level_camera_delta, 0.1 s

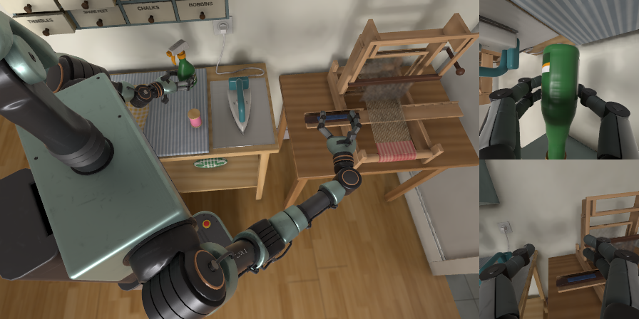R 313 762 514, 4 0 100, 100 5 -4, 76, tips 0 -47 146, 12 46 147, -12 46 147. L -243 882 802, 57 37 74, -79 -1 61, 45, tips 0 32 145, 12 -30 146, -12 -30 146. Camera 1866, -2 91 42, 100 2 0

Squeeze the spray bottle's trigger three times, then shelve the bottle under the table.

R500500500500500500501t500500500i500500500m500500500 L521487458501512499486t500475492i500519495m500519495
